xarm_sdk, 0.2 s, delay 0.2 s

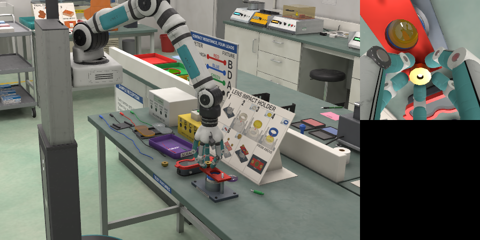R 382 -479 93, 0 0 -100, -30 96 0, 33, tips 0 -24 146, 23 -8 146, 14 20 147, -14 19 147, -23 -7 146. Base. Camera -374 -2093 861, 35 88 -32, 93 -36 2
arm.set_servo_cartesian([382.5, -478.8, 93.2, 180.0, -0.1, -162.8])
arm.set_gripper_position(175)
arm.move_thumb(0.0, -24.3, 146.3)
arm.move_index(23.1, -7.6, 146.3)
arm.move_middle(14.3, 19.8, 146.6)
arm.move_ring(-14.5, 19.3, 146.6)
arm.move_little(-23.2, -7.3, 146.2)
base.move(0.0, 0.0, 0.0)

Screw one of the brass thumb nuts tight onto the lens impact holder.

arm.set_servo_cartesian([382.0, -478.3, 93.9, 179.6, 0.0, -162.4])
arm.set_gripper_position(144)
arm.move_thumb(0.0, -20.3, 146.3)
arm.move_index(20.1, -6.6, 146.3)
arm.move_middle(12.3, 16.8, 146.6)
arm.move_ring(-11.5, 16.3, 146.6)
arm.move_little(-20.2, -6.3, 146.2)
base.move(0.0, 0.2, 0.0)
